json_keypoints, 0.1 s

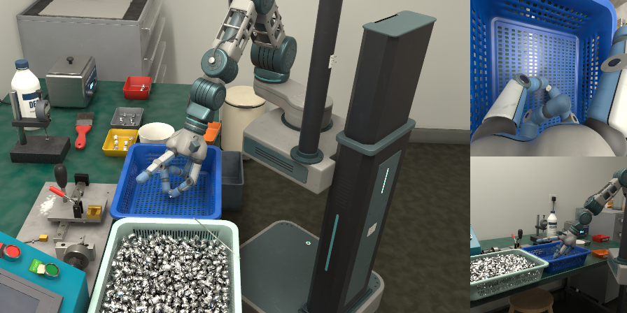R 132 473 797, -5 52 -85, 100 9 0, 8, tips 0 -14 157, 126 0 136, 0 13 158, 23 0 98. Camera -661 1126 1546, 56 -63 -53, -72 -69 6
{"arm": {"points": [138.0, 410.4, 899.3, 117.9, 471.5, 797.1, 145.6, 474.1, 796.9], "thumb": [0.0, -14.2, 157.3], "index": [126.3, 0.0, 135.7], "middle": [0.0, 12.6, 158.5], "ring": [23.4, 0.0, 98.4]}}

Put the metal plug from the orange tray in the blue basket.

{"arm": {"points": [137.9, 410.4, 887.7, 121.7, 472.2, 785.6, 141.6, 474.0, 785.5], "thumb": [0.0, -8.0, 154.3], "index": [125.8, 0.0, 135.3], "middle": [0.0, 4.2, 154.4]}}
